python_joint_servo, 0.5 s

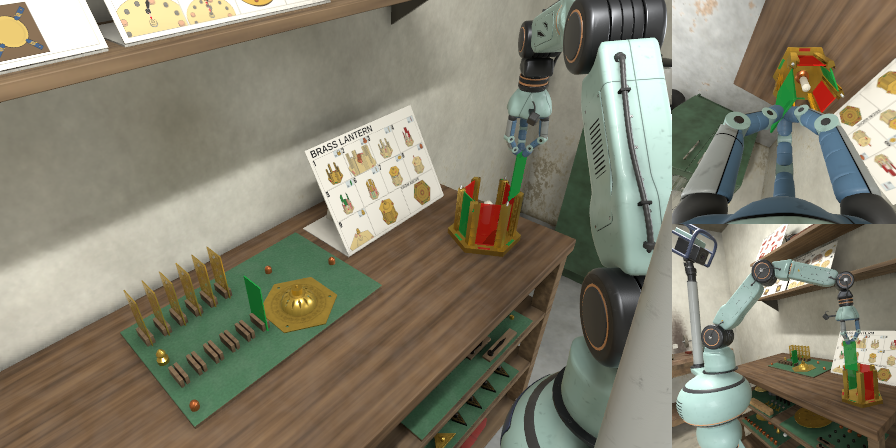R joints 50 37 71 2 69 -53, 385 -462 1082, -2 -2 -100, 100 4 -2, 0, tips 0 -8 146, 5 4 146, -6 4 146. Torso joints 312. Base. Camera -53 526 1587, 61 -55 -57, -69 -72 -5
arm.servo_j([0.870, 0.648, 1.231, 0.037, 1.204, -0.920])
arm.gripper.move(0.000)
arm.move_thumb(0.000, -0.008, 0.146)
arm.move_index(0.005, 0.004, 0.146)
arm.move_middle(-0.006, 0.004, 0.146)
torso.move(0.312)
base.move(0.000, 0.000, 0.000)

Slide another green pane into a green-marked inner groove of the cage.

arm.servo_j([0.871, 0.663, 1.231, 0.038, 1.190, -0.921])
arm.gripper.move(0.021)
arm.move_thumb(0.000, 0.013, 0.133)
arm.move_index(-0.018, -0.011, 0.126)
arm.move_middle(0.019, -0.012, 0.126)
